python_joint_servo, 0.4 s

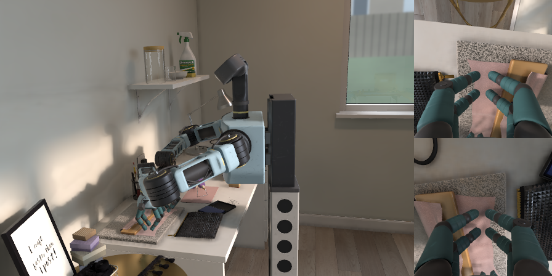R joints 73 28 -92 111 -108 86 99, 376 -39 41, 0 0 -100, -96 26 0, 9, tips 18 -14 129, 19 11 128, -19 11 128, -19 -11 128. L joints 73 44 -90 113 -106 84 67, 407 131 42, 0 0 -100, 100 -6 0, 12, tips 19 16 130, 19 -12 129, -19 -13 129, -19 13 129. Torso joints 598. Base. Camera 8 1431 693, 12 -97 -23, -99 -12 -4
right.servo_j([1.269, 0.481, -1.598, 1.929, -1.878, 1.510, 1.728])
right.gripper.move(0.009)
right.move_thumb(0.018, -0.014, 0.129)
right.move_index(0.019, 0.011, 0.128)
right.move_middle(-0.019, 0.011, 0.128)
right.move_ring(-0.019, -0.011, 0.128)
left.servo_j([1.272, 0.765, -1.570, 1.977, -1.851, 1.469, 1.164])
left.gripper.move(0.012)
left.move_thumb(0.019, 0.016, 0.130)
left.move_index(0.019, -0.012, 0.129)
left.move_middle(-0.019, -0.013, 0.129)
left.move_ring(-0.019, 0.013, 0.129)
torso.move(0.598)
base.move(0.000, 0.000, 0.000)

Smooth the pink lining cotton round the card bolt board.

right.servo_j([1.249, 0.480, -1.616, 1.922, -1.908, 1.489, 1.731])
right.gripper.move(0.022)
right.move_thumb(0.018, -0.019, 0.131)
right.move_index(0.019, 0.019, 0.131)
right.move_middle(-0.019, 0.020, 0.131)
right.move_ring(-0.019, -0.019, 0.131)
left.servo_j([1.250, 0.763, -1.585, 1.966, -1.879, 1.445, 1.166])
left.gripper.move(0.022)
left.move_thumb(0.019, 0.019, 0.131)
left.move_index(0.019, -0.019, 0.131)
left.move_middle(-0.019, -0.019, 0.131)
left.move_ring(-0.019, 0.019, 0.131)
